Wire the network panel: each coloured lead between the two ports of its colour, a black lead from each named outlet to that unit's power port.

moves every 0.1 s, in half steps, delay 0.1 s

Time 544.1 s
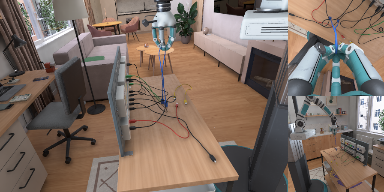C529 R520551451500600500534500594002t500491645i509497645m506508645r495508646l491497646e597423460

hold
hold
hold
hold
hold
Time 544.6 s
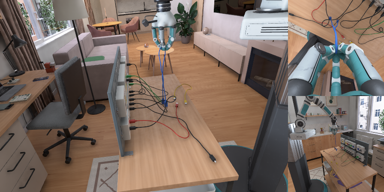C529 R520551451500600500534500594002t500491645i509497645m506508645r495508646l491497646e597423460

hold
hold
hold
hold
R500528500
R496558499
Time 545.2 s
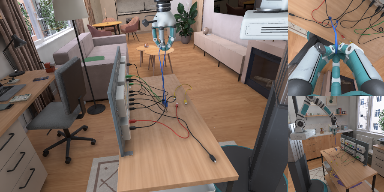C529 R520551451500600500534500594002t500491645i509497645m506508645r495508646l491497646e597423460

R487580495
R478588490
R471584487
R470570489
R483540494
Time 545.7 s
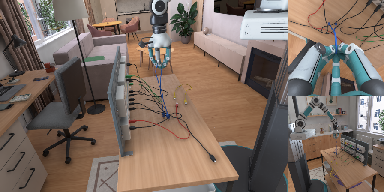C529 R514573449501600500534500594002t500491645i509497645m506508645r495508646l491497646e583434458

hold
hold
hold
hold
R502502501
